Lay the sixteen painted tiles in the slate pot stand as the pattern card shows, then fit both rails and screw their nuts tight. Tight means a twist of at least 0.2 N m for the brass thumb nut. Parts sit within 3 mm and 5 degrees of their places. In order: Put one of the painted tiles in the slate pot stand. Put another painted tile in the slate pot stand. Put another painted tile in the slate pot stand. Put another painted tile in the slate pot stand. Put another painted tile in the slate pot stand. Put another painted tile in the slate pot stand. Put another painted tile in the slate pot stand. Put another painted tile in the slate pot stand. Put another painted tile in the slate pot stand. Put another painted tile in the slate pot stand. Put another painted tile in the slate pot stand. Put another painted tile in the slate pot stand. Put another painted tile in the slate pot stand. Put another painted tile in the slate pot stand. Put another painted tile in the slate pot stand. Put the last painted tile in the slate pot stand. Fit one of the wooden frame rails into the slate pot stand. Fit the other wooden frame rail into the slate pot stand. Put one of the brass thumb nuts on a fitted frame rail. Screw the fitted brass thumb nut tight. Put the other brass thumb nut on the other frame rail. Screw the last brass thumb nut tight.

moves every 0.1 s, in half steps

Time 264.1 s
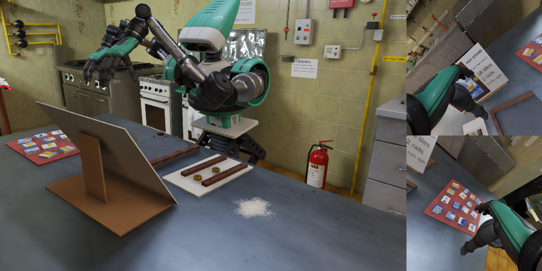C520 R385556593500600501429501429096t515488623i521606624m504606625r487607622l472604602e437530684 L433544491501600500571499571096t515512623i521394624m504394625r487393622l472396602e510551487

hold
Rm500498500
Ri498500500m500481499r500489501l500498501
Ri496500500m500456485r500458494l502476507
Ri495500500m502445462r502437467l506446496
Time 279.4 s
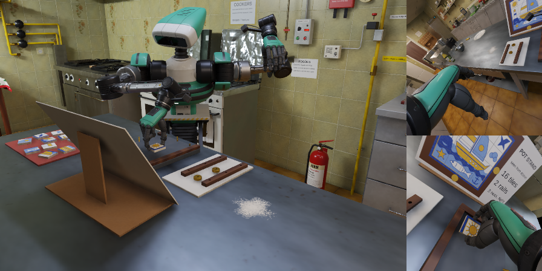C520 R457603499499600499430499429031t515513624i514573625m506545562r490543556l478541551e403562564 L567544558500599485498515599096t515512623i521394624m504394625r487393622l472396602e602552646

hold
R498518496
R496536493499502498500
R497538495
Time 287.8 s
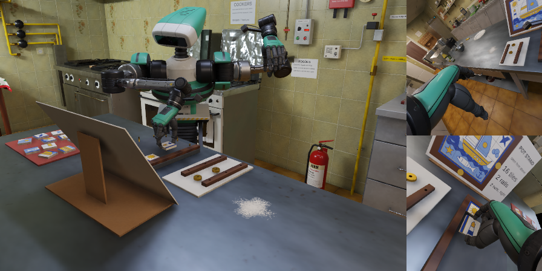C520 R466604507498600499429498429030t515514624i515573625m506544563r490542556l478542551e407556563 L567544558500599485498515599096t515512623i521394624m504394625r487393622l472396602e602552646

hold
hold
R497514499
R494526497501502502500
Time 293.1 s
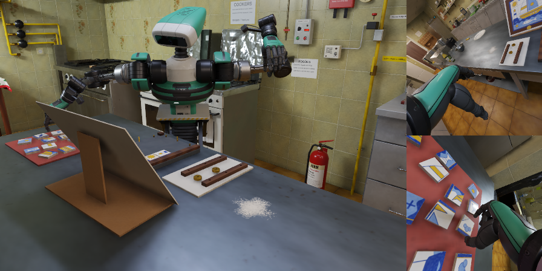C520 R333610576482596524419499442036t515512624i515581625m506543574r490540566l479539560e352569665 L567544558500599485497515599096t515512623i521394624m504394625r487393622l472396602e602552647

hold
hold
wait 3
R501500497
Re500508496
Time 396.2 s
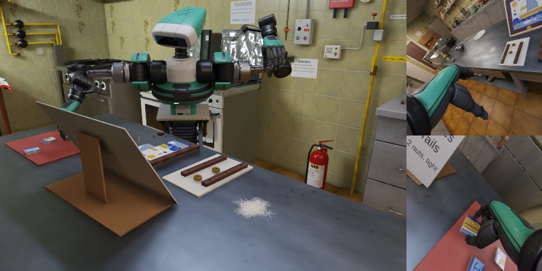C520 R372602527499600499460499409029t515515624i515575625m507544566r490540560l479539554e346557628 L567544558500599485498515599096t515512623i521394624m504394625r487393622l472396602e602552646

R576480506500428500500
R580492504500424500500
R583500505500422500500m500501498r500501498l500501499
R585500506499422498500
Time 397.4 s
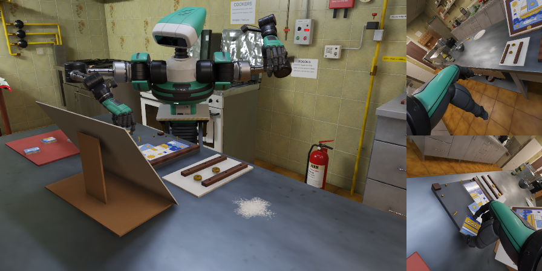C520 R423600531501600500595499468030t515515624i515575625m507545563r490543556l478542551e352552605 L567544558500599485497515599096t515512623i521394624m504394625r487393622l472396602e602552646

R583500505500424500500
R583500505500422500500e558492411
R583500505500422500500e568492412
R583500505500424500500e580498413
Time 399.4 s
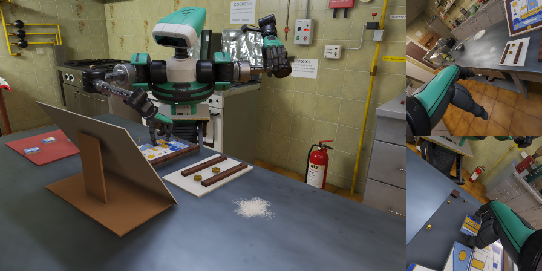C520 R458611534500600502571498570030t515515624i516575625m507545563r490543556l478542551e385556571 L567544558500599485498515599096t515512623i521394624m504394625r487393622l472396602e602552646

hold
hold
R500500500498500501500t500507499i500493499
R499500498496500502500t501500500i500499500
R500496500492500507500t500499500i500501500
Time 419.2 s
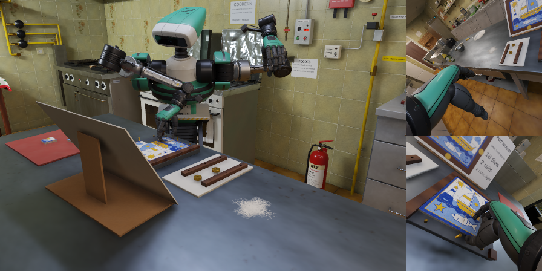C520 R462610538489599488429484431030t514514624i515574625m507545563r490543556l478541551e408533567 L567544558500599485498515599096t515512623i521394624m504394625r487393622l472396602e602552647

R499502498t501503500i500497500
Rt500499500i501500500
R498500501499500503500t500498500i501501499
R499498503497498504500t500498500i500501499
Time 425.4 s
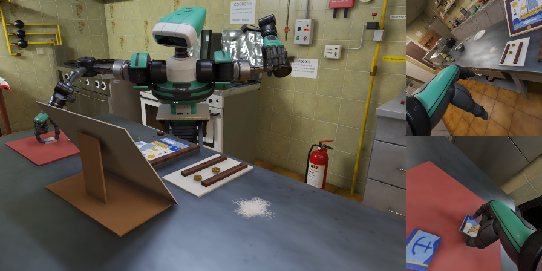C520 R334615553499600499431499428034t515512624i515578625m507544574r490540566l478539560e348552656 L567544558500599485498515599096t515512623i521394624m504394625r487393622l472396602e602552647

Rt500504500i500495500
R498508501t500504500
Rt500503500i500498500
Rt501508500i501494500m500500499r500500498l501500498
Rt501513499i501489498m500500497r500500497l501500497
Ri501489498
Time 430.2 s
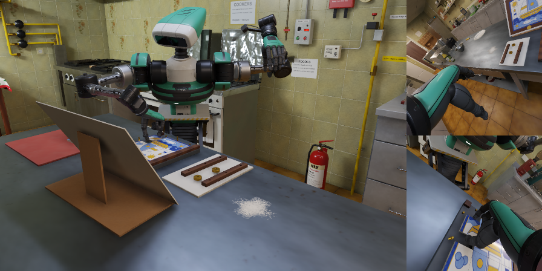C520 R449611542500600504570497571030t514515624i515575625m507545562r490542556l478542551e374563577 L567544558500599485498515599096t515512623i521394624m504394625r487393622l472396602e602552646

R505510497
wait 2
R499500498
hold
Rt500510499i501490498r500501500
Rt500503500i500496500
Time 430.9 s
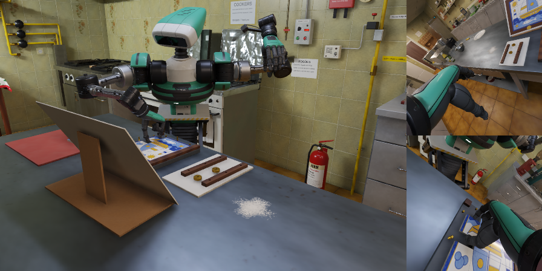C520 R449611542500600504570497571030t515515624i515575626m507545562r490542556l478542551e375563577 L567544558500599485498515599096t515512623i521394624m504394625r487393622l472396602e602552646

R499498498497500504500t500499500i500501500r500499500
R498496501490500508500t500499500i500501500r500499500
R500492504486498512500t500498500i500502500
R500490504483498514500t500498500i500502500
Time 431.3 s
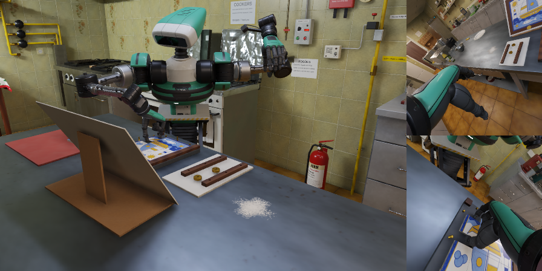C520 R449611542495600498570505571033t514513624i515577626m507545562r490542556l478542551e375562577 L567544558500599485498515599096t515512623i521394624m504394625r487393622l472396602e602552646

R499490503483500514500t500494500i500507500m500499502r500500501l500499501
R489494492490500510500t500493500i500509500m500499506r500499504l501497503
R480498481497500504500t500496500m500498507l500499504e500490500
R478500476m500499507r500499507l500499503
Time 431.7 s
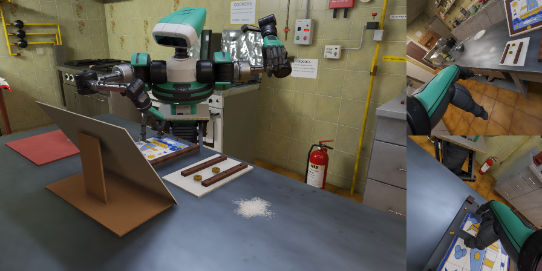C520 R447609540488599490569516571043t514507624i515586626m507543567r490541559l478540553e374559577 L567544558500599485498515599096t515512623i521394624m504394625r487393622l472396602e602552646

R478498476m500500506l500500505
R483500482r500500504
R492500489r500500502l501500504
R499498498m499500501r500500502
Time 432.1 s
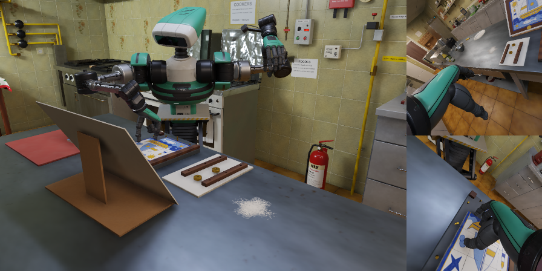C520 R443609536488599490569515571044t514507624i515589626m507543573r490540565l478539558e374559577 L567544558500599485498515599096t515512623i521394624m504394625r487393622l472396602e602552646

R505494504i500497500
R500478504500502500500
R491460505500506500500
R464458509502518499500
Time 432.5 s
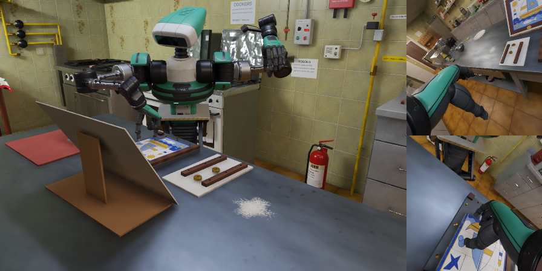C520 R443605537488599490570516569043t514507624i515586626m506543574r490540566l479539559e374558578 L567544558500599485498515599096t515512623i521394624m504394625r487393622l472396602e602552646

R434466513503532496500
R400482518503548494500e423492581
R377494522503560494500e414496609
R368498525503566494500e421500623
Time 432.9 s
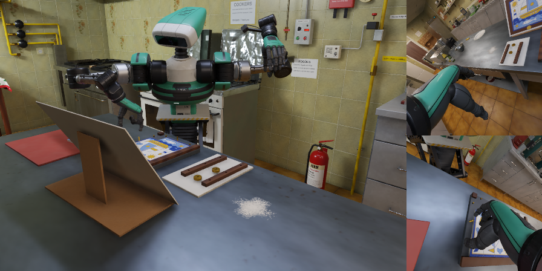C520 R423600540489599496590512542042t514507624i515586626m506543574r490540566l479539559e358556594 L567544558500599485498515599096t515512623i521394624m504394625r487393622l472396602e602552646

R366500526502566492500
R368498525502566492500
R368500525501566493500
R366500526501566493500
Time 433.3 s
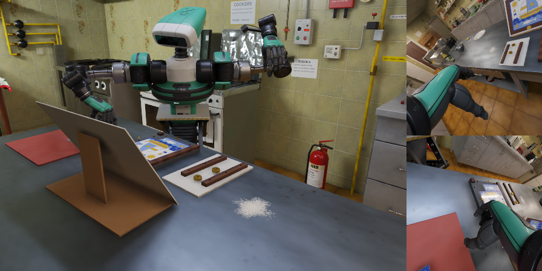C520 R394600545495600501600505494042t514507624i515586626m506543574r490540566l479539559e347556621 L567544558500599485498515599096t515512623i521394624m504394625r487393622l472396602e602552646

R366502526499566494500
R372522524499562494500
R384542522497556495500e503504576
R416546517498542496500
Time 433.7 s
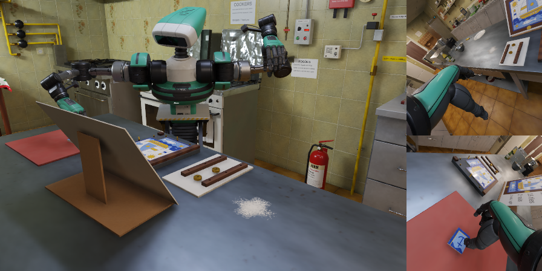C520 R367605550501600501586500449042t514507624i515586626m506543574r490540566l479539559e346556642 L567544558500599485498515599096t515512623i521394624m504394625r487393622l472396602e602552646

R447538511497526499500
R475522505498512501500
hold
hold
hold
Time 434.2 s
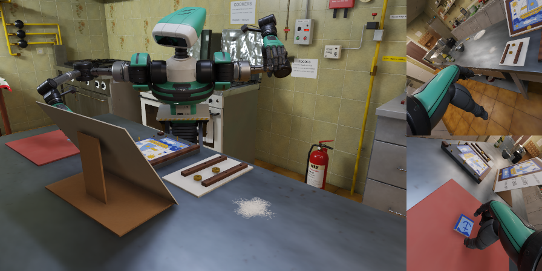C520 R360610552501600500579499439042t514507624i515586626m506543574r490540566l479539559e346556646 L567544558500599485498515599096t515512623i521394624m504394625r487393622l472396602e602552646

R500500500
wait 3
R502508499t501505500i500496500
R502518499
R502524499t500505500i500496500
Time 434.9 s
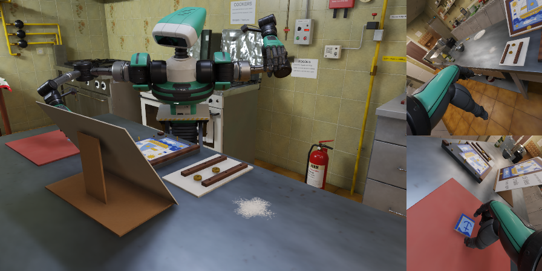C520 R360612552501600500580499439038t515511624i515583626m506543574r490540566l479539559e346556646 L567544558500599485498515599096t515512623i521394624m504394625r487393622l472396602e602552646

R500526500t500504500i500495500
R500516500t500504500i500495500
Ri500495500
R500508500t500504501i500495500
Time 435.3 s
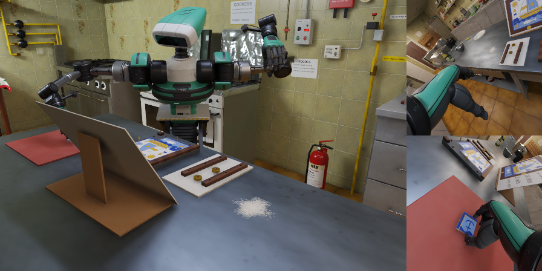C520 R360615552501600500580499439033t515513624i515578626m506543574r490540566l479539559e346556645 L567544558500599485498515599096t515512623i521394624m504394625r487393622l472396602e602552646

Ri500495500
Rt500505500i500495500
Rt500503500i500497500
Rt501508499i501492499m500500499r500500498l500500499
R500506500t500514498i501488497m501500497r500500497l500500497
R498488501i501487497
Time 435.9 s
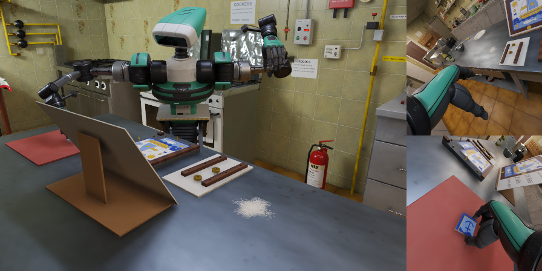C520 R360615552501600501580500439030t515513624i515574625m506543572r490540564l479540558e346556645 L567544558500599485497515599096t515512623i521394624m504394625r487393622l472396602e602552646

R503464501501498497500t501516498i501487497m500500497r500500497
R520444498499492498500m500500497r500500497l501501498
R540440498500484500500m500500497l501501498
R571450496502470504500i502487498m500500497r500500497l501501498
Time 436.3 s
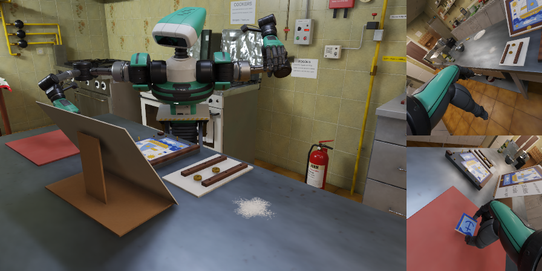C520 R366604551501600501584500446030t515514624i515574625m506543568r490540561l479540555e346556645 L567544558500599485498515599096t515512623i521394624m504394625r487393622l472396602e602552646

R595462491503458505500m500500497l500500498
R612480489503452505500m500500497r500501497l500500498
R618494490502450504500
R619500492502448504500m500501498r499501498l500501498
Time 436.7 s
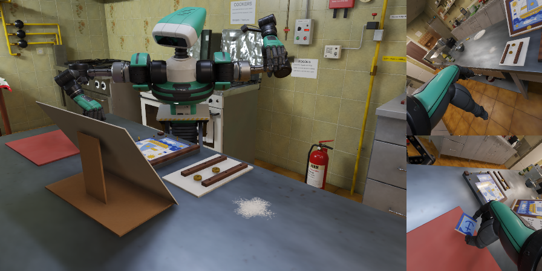C520 R390600550496600502598504480029t515514624i516574625m506543565r491541558l479541553e345556632 L567544558500599485498515599096t515512623i521394624m504394625r487393622l472396602e602552646

R619500492502448504500
R619498492500448504500
R620500491500450504500m500501499r500501499e527500396
R619500492500450504500e536496396
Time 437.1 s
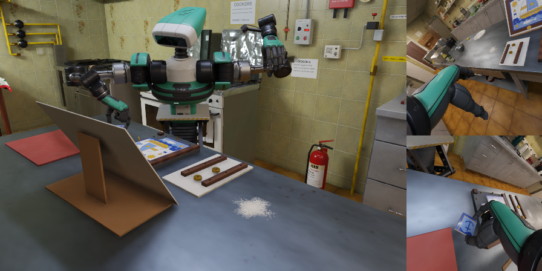C520 R416600548492600500598508519030t515514624i516574625m506545563r490542556l478541552e349557611 L567544558500599485498515599096t515512623i521394624m504394625r487393622l472396602e602552646

R619498492498450505500e547496394
R617500493497448504500e559498395
R617500493497448504500e570498398
R613498493497452504500e581498403
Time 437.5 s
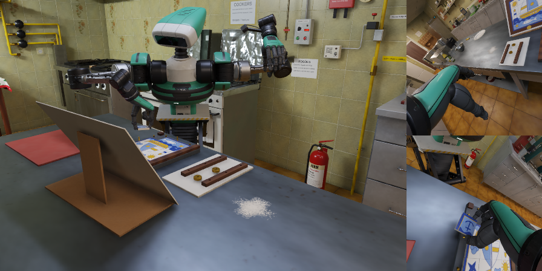C520 R441600546489599495583512554030t515514624i516574625m506545563r490542556l478541551e363556588 L567544558500599485497515599096t515512623i521394624m504394625r487393622l472396602e602552646

R602502494497456504500e581498419
R575512495496468502500
R545522498497480499500
R518520499
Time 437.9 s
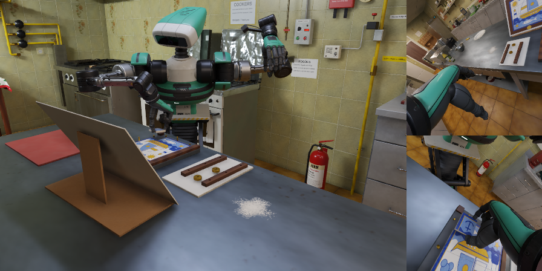C520 R455603546489599492569514571030t515514624i515574625m506545563r490542556l478541551e377557576 L567544558500599485498515599096t515512623i521394624m504394625r487393622l472396602e602552646

R504506500
R500500500
hold
hold
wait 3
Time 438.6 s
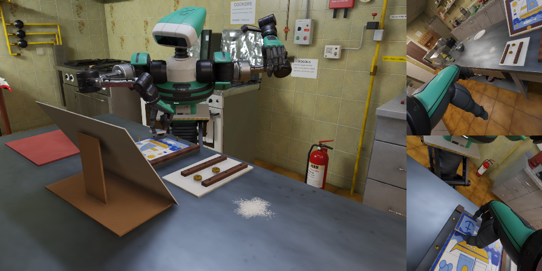C520 R456604545490599491570513570030t515514624i515574625m506545563r490542556l478541551e377557575 L567544558500599485498515599096t515512623i521394624m504394625r487393622l472396602e602552646

R499498503
hold
hold
R500500500t503514498r500501499
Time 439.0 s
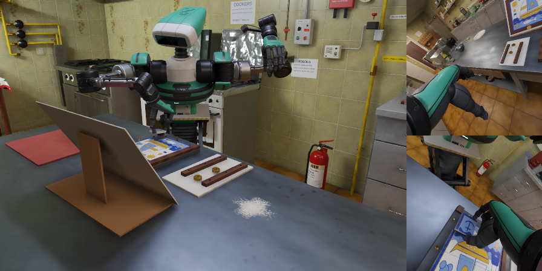C520 R456604546490599491570513570030t515514624i515574625m506545563r490542556l478541551e377557575 L567544558500599485498515599096t515512623i521394624m504394625r487393622l472396602e602552646

R500502500501500502500
R504514500505500504500
R507524501508502507500
R504528500507502505500
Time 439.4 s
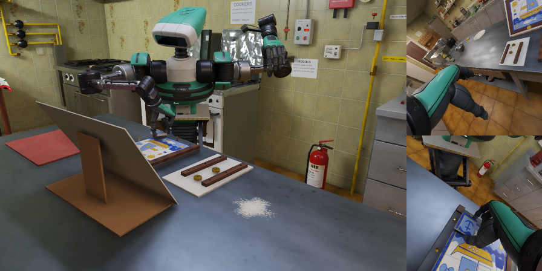C520 R456607546486599495570513570030t517515624i515574625m506545563r490543556l478541551e379558574 L567544558500599485497515599096t515512623i521394624m504394625r487393622l472396602e602552646

R502524499t500514498
R504516498
R505510497
hold
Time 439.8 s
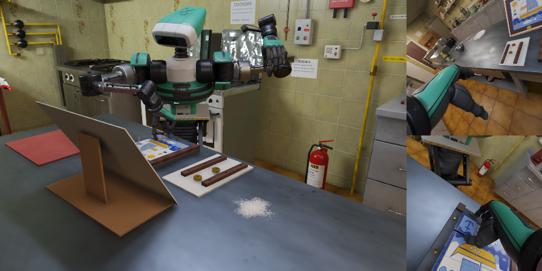C520 R457610545486599496570513570030t516515624i516574625m506545563r490543556l478541551e380560573 L567544558500599485498515599096t515512623i521394624m504394625r487393622l472396602e602552646

R501502497
hold
hold
Rt499510499i501489498
R497500499497500499500t499503500i500496500
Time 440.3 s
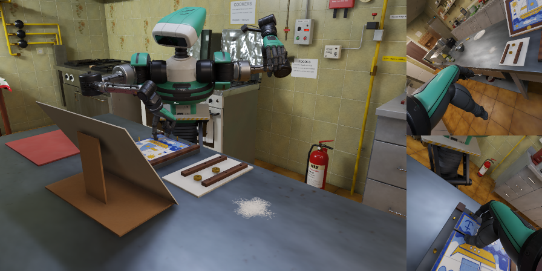C520 R457610545486599495570513570030t517515624i516575625m506545563r490543556l478541551e381560573 L567544558500599485498515599096t515512623i521394624m504394625r487393622l472396602e602552646

R498498501t500499500i500501500
R498498501495498498500t501499500i500501500
R499496503492498498500t501498500i500502500
R499494503492498498500t500498500i500502500
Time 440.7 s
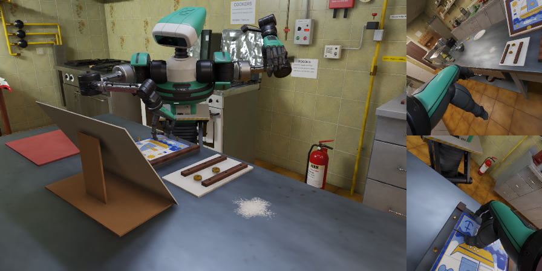C520 R457610545487599491569516570034t517512624i515577626m506545563r490543556l478541551e379560574 L567544558500599485497515599096t515512623i521394624m504394625r487393622l472396602e602552646

R495494496t500496500i500504500
R491498491t499499500i500505500m500499505r500498504l500499502
R490500490m500500506r500499503l500498505
R493500492m500500506r500499503
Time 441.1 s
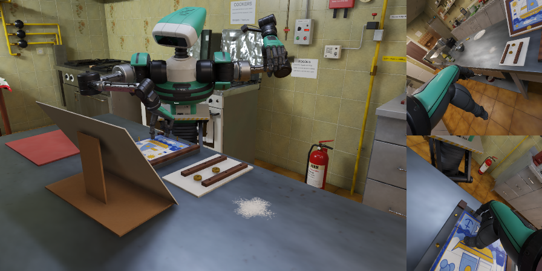C520 R455610544488599490569516570038t516511624i515583626m506544568r490541559l478540555e378560575 L567544558500599485498515599096t515512623i521394624m504394625r487393622l472396602e602552646

R499498498t499501500m500499504r500500502l501499504
R505496504m500499502e500490500
R505478504i500497500r500500502
R504458500i500499500r500500502
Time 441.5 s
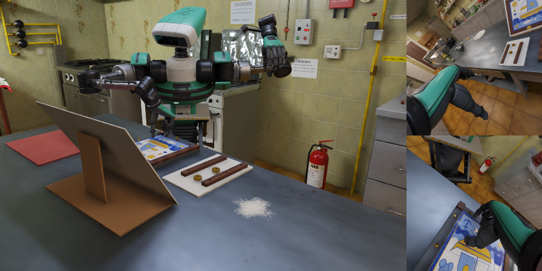C520 R456606544488599490569516570036t515511624i515582626m506544571r490541561l479539557e378558575 L567544558500599485498515599096t515512623i521394624m504394625r487393622l472396602e602552646

R511446492502508499500m500500502l500500501
R524444482504518495500m500500503r500500502l500500502
R544464467505534493500r500500502
R561488453506548490500e529496482
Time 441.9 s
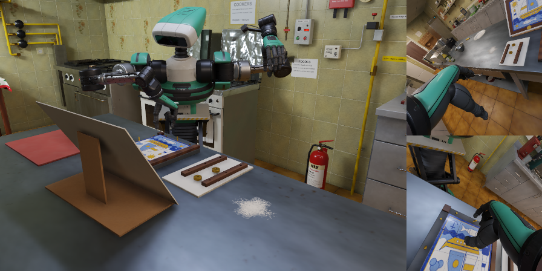C520 R463597539490599495582511557036t515511624i515582626m506544573r490541563l479539559e382555572 L567544558500599485497515599096t515512623i521394624m504394625r487393622l472396602e602552647

R570498445507554487500m500500501r500500502e530500484
R572498444506556485500e530502484
R570498448503554485500e528502485
R564500454501550486500r500499501e520504491
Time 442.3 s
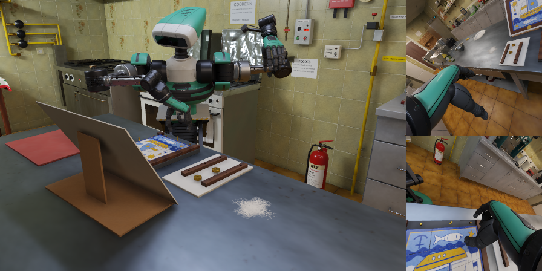C520 R477597529497600501597502525036t515511624i515582626m506543574r490541565l479539559e389555569 L567544558500599485498515599096t515512623i521394624m504394625r487393622l472396602e602552646

R546500463500538488500e515502494
R530500479500524491500
R513502491498512496500
R505500497
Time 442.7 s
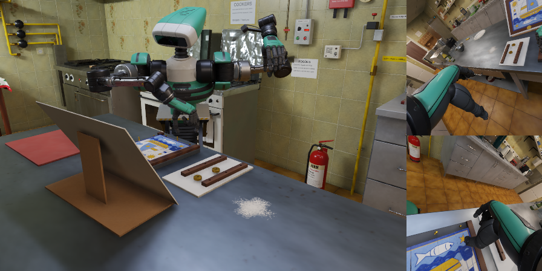C520 R485597524503600501600497505036t515511624i515582626m506543574r490540566l479539559e391555568 L567544558500599485498515599096t515512623i521394624m504394625r487393622l472396602e602552646

hold
hold
hold
B501504498
B503511493
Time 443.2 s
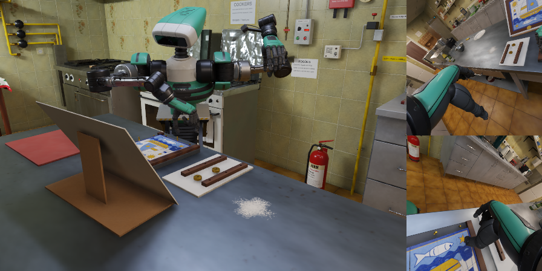C520 R485597524503600501600497505036t515511624i515582626m506543574r490540566l479539559e392555568 L567544558501599485498515599096t515512623i521394624m504394625r487393622l472396602e603552646

B505519486
B507527480
B510535475
B512542470
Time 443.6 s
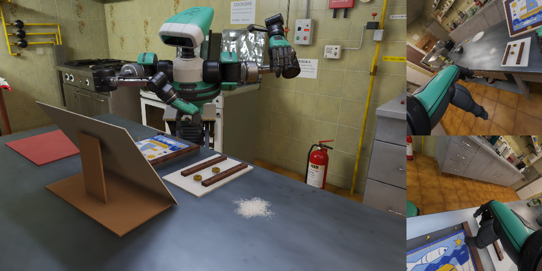C520 R489597520504600501600496499036t515511624i515582626m506543574r490540566l479539559e398555570 L573544550500599485503515599096t515512623i521394624m504394625r487393622l472396602e613552636

B514548465
B516554461
B517559458
B518562455
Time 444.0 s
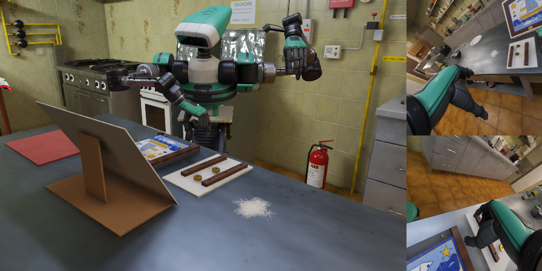C520 R497597513504600500599497488036t515511624i515582626m506543574r490540566l479539559e412555572 L584544532498599485515515598096t515512623i521394624m504394625r487393622l472396602e634552613

B520565453
B521567452
B521567452
B520567452
